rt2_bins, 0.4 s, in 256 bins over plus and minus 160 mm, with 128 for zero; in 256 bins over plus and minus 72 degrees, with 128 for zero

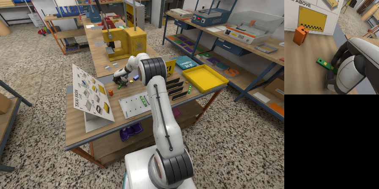R 780 105 6, 1 0 -100, 60 80 1, 11, tips 25 44 155, 25 89 156, 9 62 105, -14 57 94, -30 56 84. Base. Head -17 48. Camera 17 134 712, 63 -19 -75, -29 -96 0

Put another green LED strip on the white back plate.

0 128 128 128 128 128 128 247 127 132 128 129 125 128 128 128 128 128 128 128 128 128 128 128 128 128 128 128
